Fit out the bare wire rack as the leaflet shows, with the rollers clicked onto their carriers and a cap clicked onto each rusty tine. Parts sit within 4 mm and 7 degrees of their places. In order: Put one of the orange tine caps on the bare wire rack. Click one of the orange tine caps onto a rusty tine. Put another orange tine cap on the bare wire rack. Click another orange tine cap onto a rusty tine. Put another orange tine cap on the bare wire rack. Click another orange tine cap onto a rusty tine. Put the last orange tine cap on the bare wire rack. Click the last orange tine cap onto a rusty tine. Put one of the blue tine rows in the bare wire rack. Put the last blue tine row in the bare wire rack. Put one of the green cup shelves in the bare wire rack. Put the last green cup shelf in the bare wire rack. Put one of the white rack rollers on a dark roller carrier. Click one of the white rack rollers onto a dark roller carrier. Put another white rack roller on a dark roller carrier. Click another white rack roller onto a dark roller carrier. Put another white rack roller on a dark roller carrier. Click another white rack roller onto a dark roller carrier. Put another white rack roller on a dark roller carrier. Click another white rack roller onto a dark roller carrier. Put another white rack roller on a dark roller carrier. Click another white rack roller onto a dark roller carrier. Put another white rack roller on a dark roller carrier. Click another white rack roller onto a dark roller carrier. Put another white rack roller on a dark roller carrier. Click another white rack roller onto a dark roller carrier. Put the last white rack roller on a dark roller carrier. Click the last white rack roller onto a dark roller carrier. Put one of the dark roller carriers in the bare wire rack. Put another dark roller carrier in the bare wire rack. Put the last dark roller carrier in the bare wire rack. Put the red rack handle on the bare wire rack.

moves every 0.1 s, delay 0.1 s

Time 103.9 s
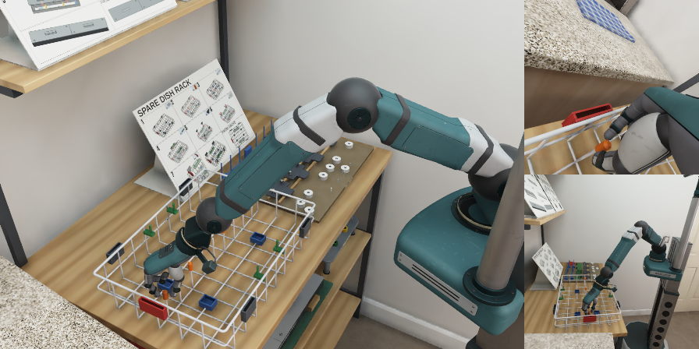C537 R443729448497600499400497497009t515530625i515565626m506544574e538617456

hold
Rt500504500i500495500
hold
Rt500504500i501494500
Rt500504500i501494500
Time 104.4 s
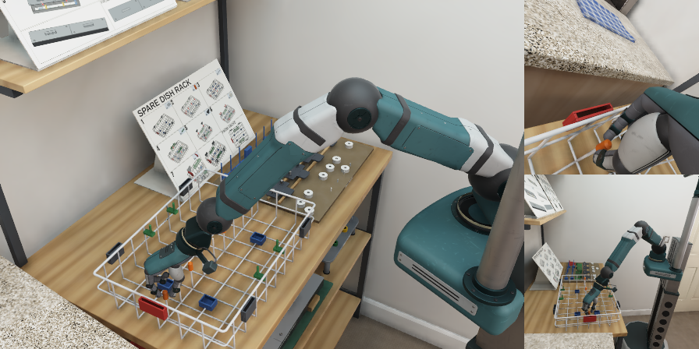C537 R444729448497600499400497497005t515532624i515561626m506544574e538617456

Rt500504500i500497500
Rt500504500i500499499
Rt500501499i501495498
Rm500500499
Ri501494499m500500498
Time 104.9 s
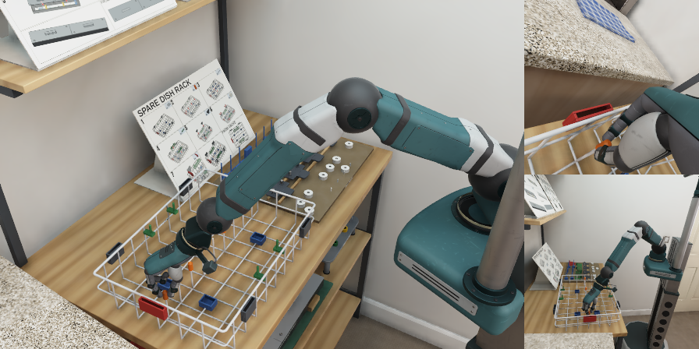C537 R444729448497600499400497497001t515536624i516559626m506544574e538617456

Rt500501500
Rm500500498
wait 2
R501499500
R501498501
R501497501
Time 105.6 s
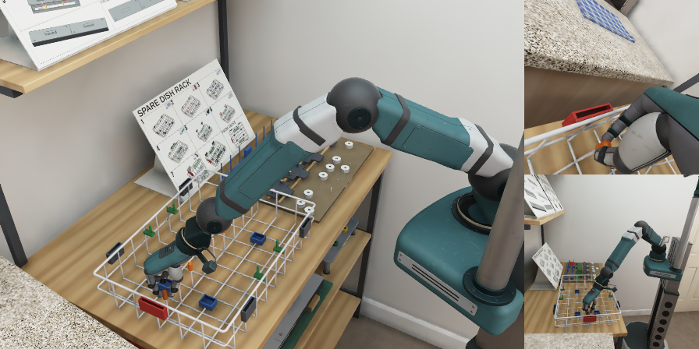C537 R444729448497600499400497497001t515535624i516558626m506544572e538617456

R501496500
hold
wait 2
Rt500501500i500498500
Rt500501500i500501500
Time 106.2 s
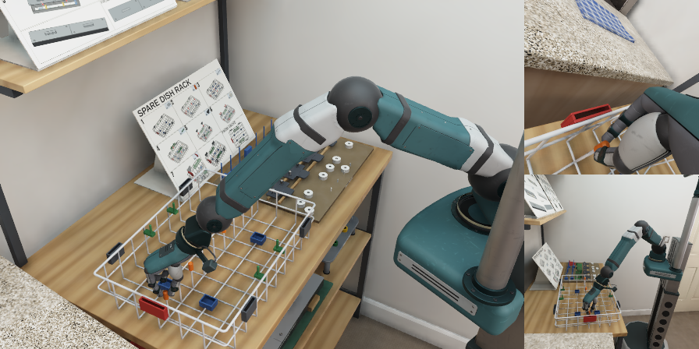C537 R444728448497600499400497497001t515534625i516558626m506544571e538616456

Rt500498500i500502500
Rt500496500i500504500
Rt500492500i499509499m500500501
Rt500495500i499506499m500500502
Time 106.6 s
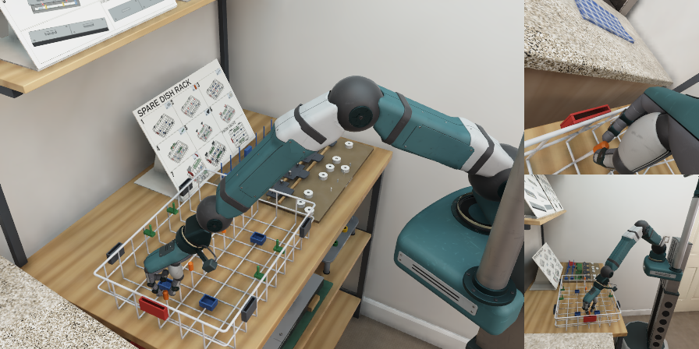C537 R444728448497600499400497497006t515532625i516561627m506544571e539616456

hold
hold
Ri500499500m500500501
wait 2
R500490502t500501500
R501481506500501500500
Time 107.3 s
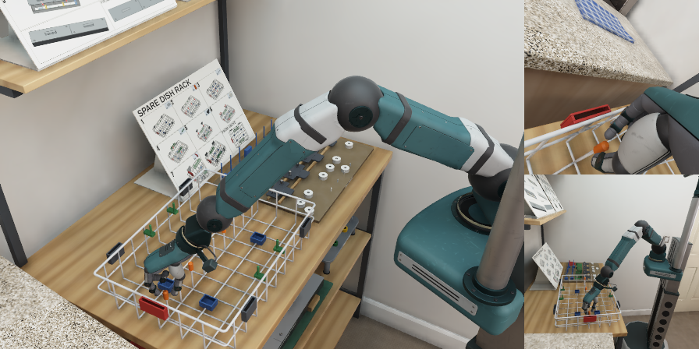C537 R444728448497600499400497497012t515528625i515565626m506544574e539616456

R504482516500503500500
R507490525500504500500
R508497527500504499500
R506499524500504500500
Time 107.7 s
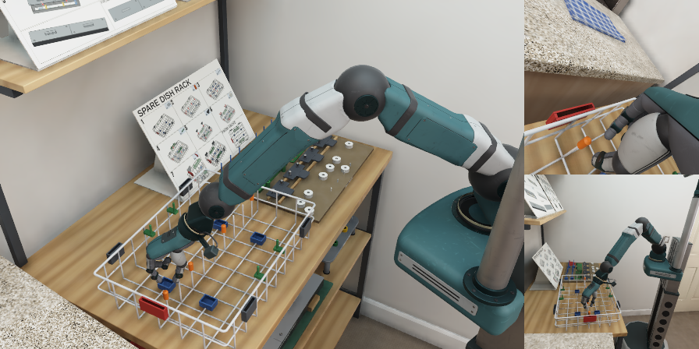C537 R445722454497600499400497500011t515529625i515565626m506544574e541611459

R505500515
R502500506500501500500
hold
hold
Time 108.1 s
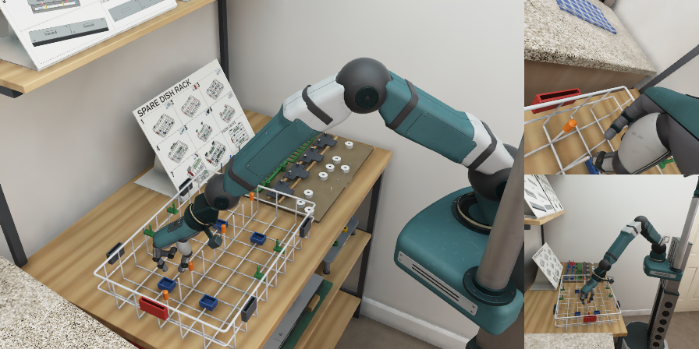C537 R447722460497600499400497504011t515529625i515565626m506544574e542610462

hold
hold
Rt500495500i500506501m500500504
Rt500483502i500519502m499504521
Rt500470501i502530501m498526543
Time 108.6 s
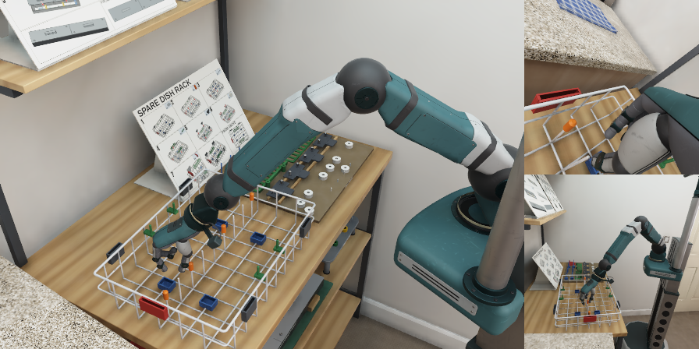C537 R447722460497600499400497504015t515526625i515569626m506543577e542610462

Rt500467498i506530498m497548545
Rt500475496i506522496m501549528
Ri506511497m502538508
Rm502521500
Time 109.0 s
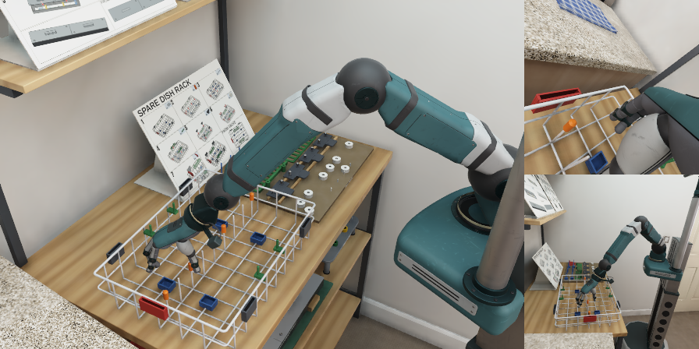C537 R447722460497600499400497504090t515491624i521601626m505591626e542610462

hold
hold
hold
R503497515502500500500t500516502i500489501m501489500
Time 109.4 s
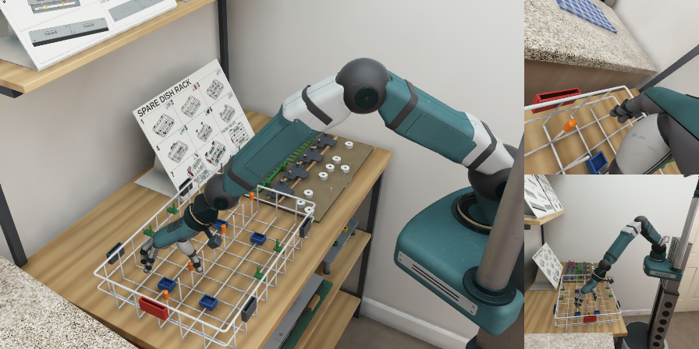C537 R447722460497600499400497504096t515488623i523604625m506606625e542610462

R507495531503501499500t500518502i500488501m501488500
R511493543504501499500t500515501i500489500m500489500
R513492548505501499500t500511500i501491499m500488500
R515492548506501499500t500511500i501490500m500488500
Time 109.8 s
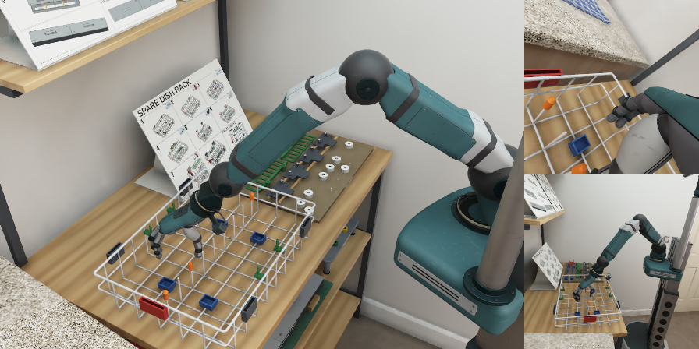C537 R450720473498600504400498505072t515505625i523591626m506594626e544608466

R515492546505501499500t500513500i500489500m500488500
R515494540505501498500t500511500i500488500m500488500
R512495533t500509500i500488500m500488500
R508497520502501499500t500509500i500488500m500487500
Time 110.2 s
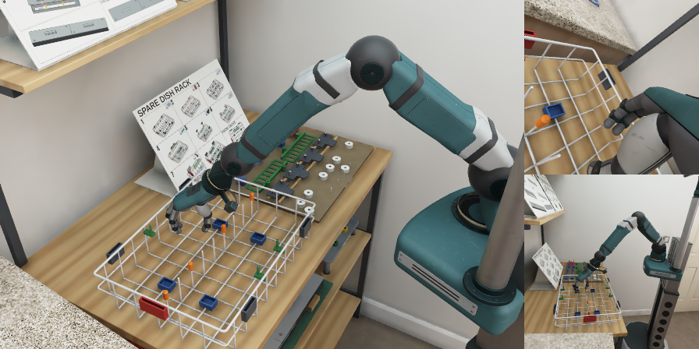C537 R456717491500599511400499506043t515519625i524577626m506578626e547604473

Rt500500499i500498500m500499500
Rt500501499i500498499m500499499
Rt500504500i500496500m500495500
Rt500503500m500495500
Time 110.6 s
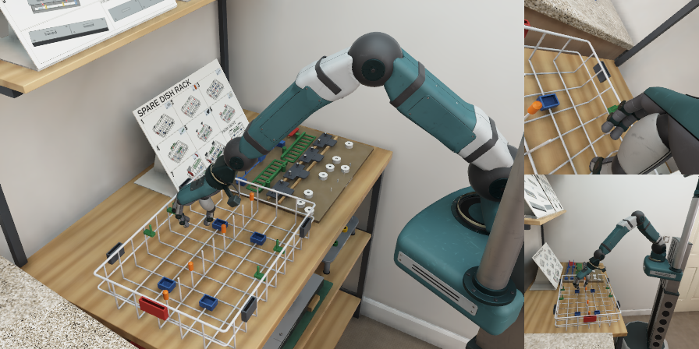C537 R457716494501599512400500507033t515523624i524570625m506572625e549603475

Rt500504500m500495500 B500500499
Rm500499500 B504500492
Rm500499500 B511500479
R500500502i500499500m500499500 B520499461
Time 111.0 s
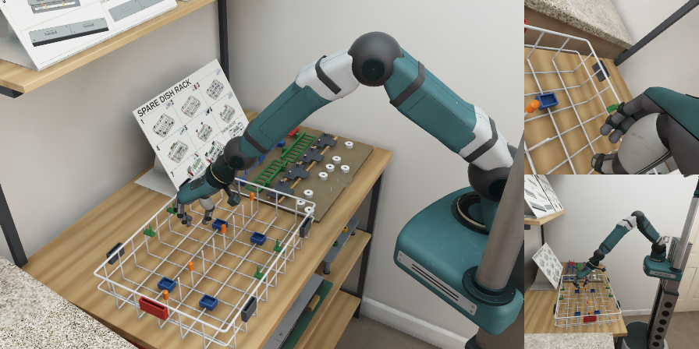C537 R457716496501599512400500508024t515527624i524566626m506566625e548603475

B527498443
R500500503t500501500 B534498430
B538497422
R500500501 B540496416
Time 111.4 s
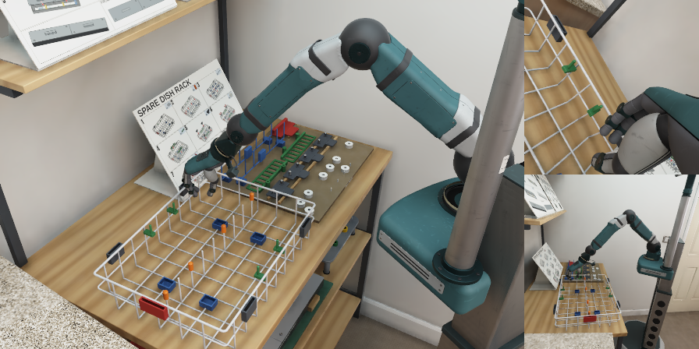C537 R459716529502599512402500522022t515528624i524565626m506565625e547603493

B540496416
B538496423
B534496432
B529497444
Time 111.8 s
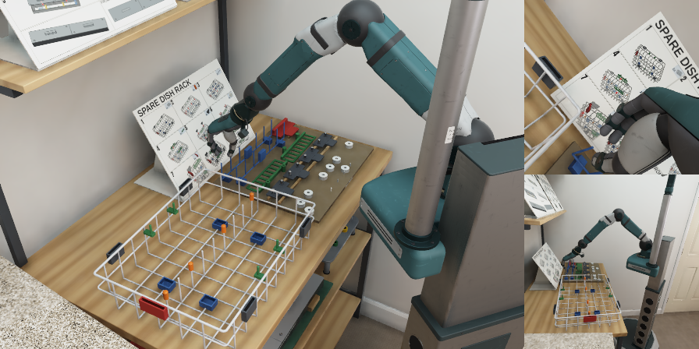C537 R472716576505599511409500542022t515528624i524565626m506565625e549603522

B521498461
R500499498 B512498479
hold
R499499497
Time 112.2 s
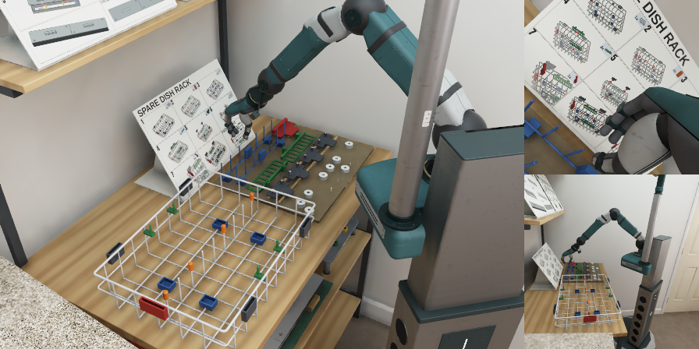C537 R481716596506599510414500551022t515528624i524565626m506565625e554603537

hold
hold
hold
hold
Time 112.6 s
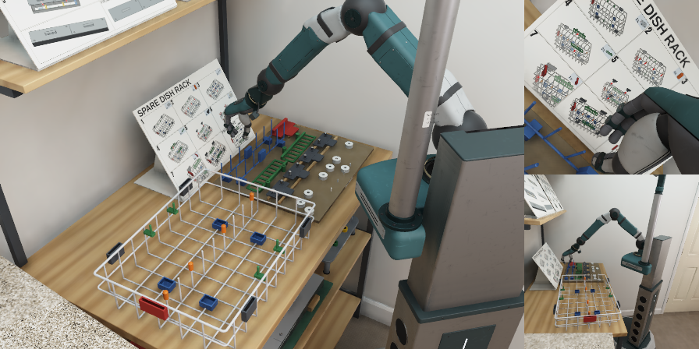C537 R480716595506599511414500551022t515528624i524565626m506565625e554603537

R506511510500502500500 B500500500
R512523522500504500500
R515529527500505500500
R514524523500505500500
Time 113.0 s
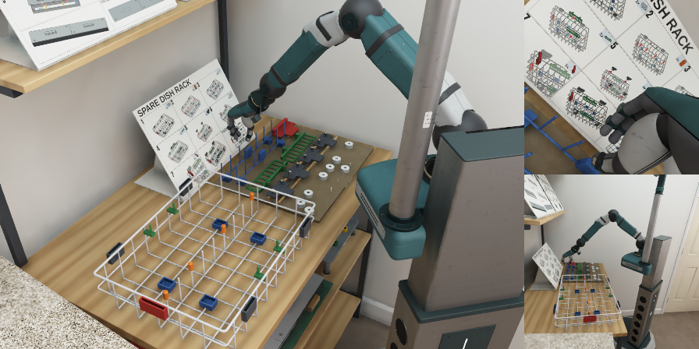C537 R483722601507599510416500554022t515528624i524565626m506565625e553606540

R510514513
hold
hold
hold
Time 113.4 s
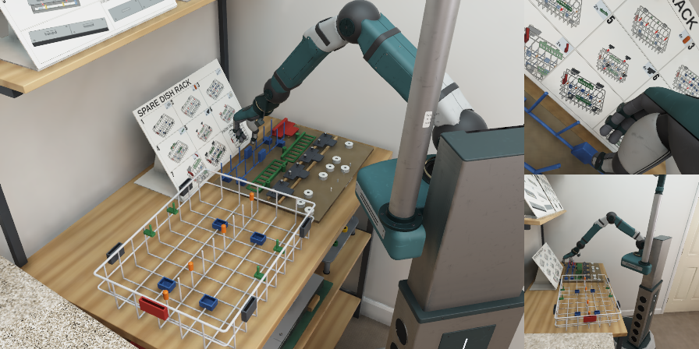C537 R486727605507599510418500557022t515528624i524565626m506565625e553611545

R501510502
R501520503
R501526503
R501523502
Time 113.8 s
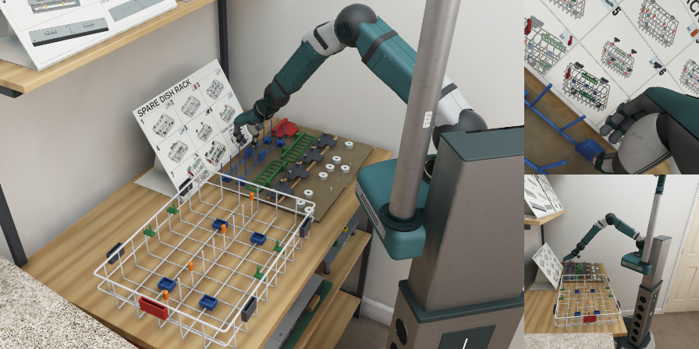C537 R487733606507599510418500557022t515528624i524565626m506565625e552614546

R501514500501499500500
R501505500
hold
hold
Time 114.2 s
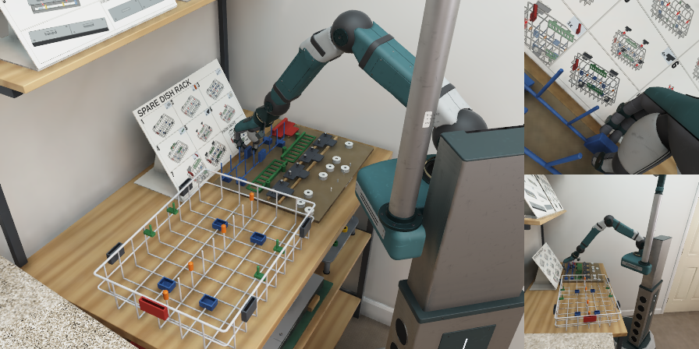C537 R487738606507599511417500556022t515528624i524565626m506565625e550618548

R500500499t500504500i500494500m500495500
hold
Rt500504500i500493500m500495500
Rt500504501i500493500m500495500
Rt500504500i500493499m500495500
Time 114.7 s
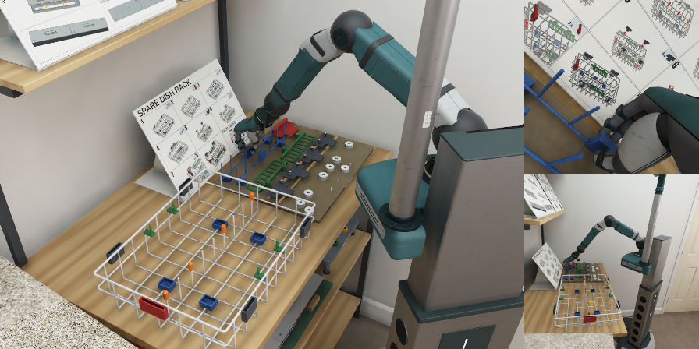C537 R487738606507599511417500556014t515531624i524560626m506561625e550618548

Rt500499500i500498499m500494500
R500500500t500505499i499496499m500498499
Rt501514496i498493498m500496497
R499500500t502522493i498490497m499494496
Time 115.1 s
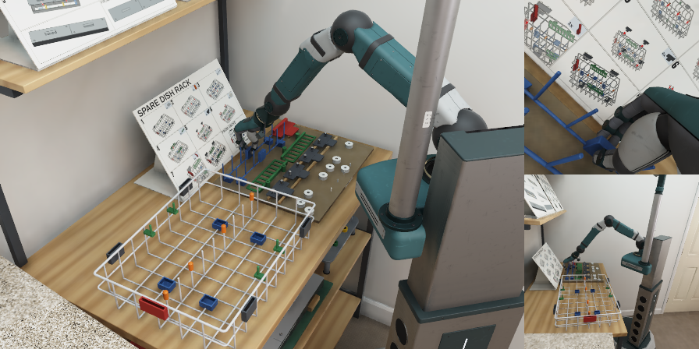C537 R487738606507599511417500556009t515531625i524555626m507556626e550618548

Rt502522492i497489496m499492496
Rt502522492m499491496
Ri497488495
hold
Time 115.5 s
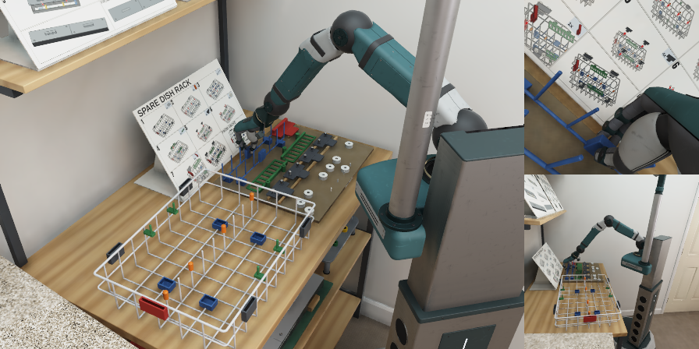C537 R487738606507599511417500556006t515534625i524555626m506557625e550618548

Rt503521492
R500495499
R500485499
R500477500
R500474500
